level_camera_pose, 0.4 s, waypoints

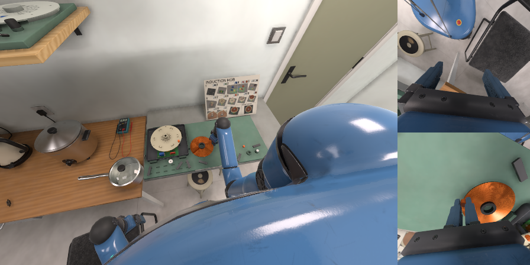R 107 753 441, -7 99 9, -76 0 -65, 13. L -307 759 -14, 0 100 0, -79 0 -62, 94. Base. Camera 1620, 0 82 57, 100 0 0
R527688360493599509424500435013 L423690247500600500421500438094 B500500500

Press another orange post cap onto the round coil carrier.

R491683374492599509424500435000
